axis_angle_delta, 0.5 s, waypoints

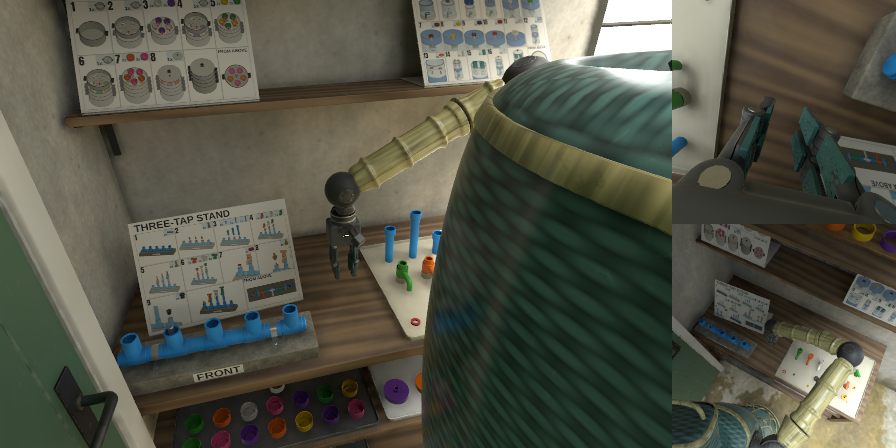R 667 -10 129, 1 1 -100, 18 98 1, 33. Base. Camera -90 328 722, 81 -34 -48, -41 -91 -4

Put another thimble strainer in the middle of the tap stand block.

position: 0.4 -19.7 -1.2; rotation: -0.88 0.46 -0.08 0.3
base: 0.0 0.0 0.0
